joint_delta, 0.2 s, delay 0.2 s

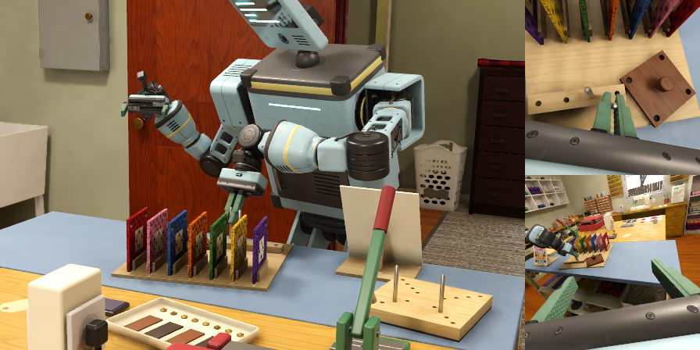R joints -5 33 81 123 -54 87 -41, 257 -479 261, 77 62 -17, 63 -78 1, 110. L joints 102 22 -90 115 -135 96 96, 496 55 74, 55 6 -83, 10 -100 -1, 6. Torso joints 437. Base. Camera 1864 1159 548, -79 -58 -20, -60 80 2

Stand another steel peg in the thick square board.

L555497565511580553478494 B500500500
